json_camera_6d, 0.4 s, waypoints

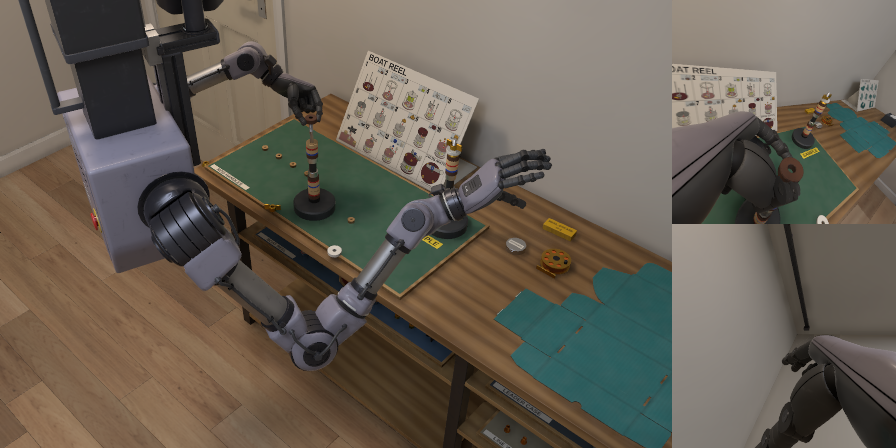R 374 -83 1419, 98 8 17, 17 -74 -65, 96, tips 15 -12 123, 26 105 124, 5 106 125, -16 106 122, -40 102 103. L -67 -275 1933, 30 95 -10, -85 22 -47, 14, tips 15 -26 124, 22 -64 126, 5 -45 63, -12 -43 56, -28 -41 51. Base. Camera 1369, -1 -75 -66
{"right": {"position": [0.374, -0.083, 1.419], "rotation": [-0.079, -0.669, 0.739, 0.171, -0.740, -0.651], "gripper": 0.096, "thumb": [0.015, -0.012, 0.123], "index": [0.026, 0.105, 0.124], "middle": [0.005, 0.106, 0.125], "ring": [-0.016, 0.106, 0.122], "little": [-0.040, 0.102, 0.103]}, "left": {"position": [-0.067, -0.275, 1.933], "rotation": [0.425, -0.228, -0.876, -0.853, 0.222, -0.472], "gripper": 0.014, "thumb": [0.015, -0.026, 0.124], "index": [0.022, -0.064, 0.126], "middle": [0.005, -0.045, 0.063], "ring": [-0.012, -0.043, 0.056], "little": [-0.028, -0.041, 0.051]}, "base": [0.000, 0.000, 0.000]}

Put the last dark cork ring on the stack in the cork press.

{"right": {"position": [0.374, -0.083, 1.419], "rotation": [-0.079, -0.669, 0.739, 0.171, -0.739, -0.651], "gripper": 0.096, "thumb": [0.015, -0.012, 0.123], "index": [0.026, 0.105, 0.124], "middle": [0.005, 0.106, 0.125], "ring": [-0.016, 0.106, 0.122], "little": [-0.040, 0.102, 0.103]}, "left": {"position": [-0.066, -0.269, 1.938], "rotation": [0.424, -0.228, -0.876, -0.854, 0.221, -0.471], "gripper": 0.000, "thumb": [0.018, -0.042, 0.120], "index": [0.021, -0.049, 0.121], "middle": [0.005, -0.045, 0.063], "ring": [-0.012, -0.043, 0.056], "little": [-0.028, -0.040, 0.051]}, "base": [0.000, 0.000, 0.000]}
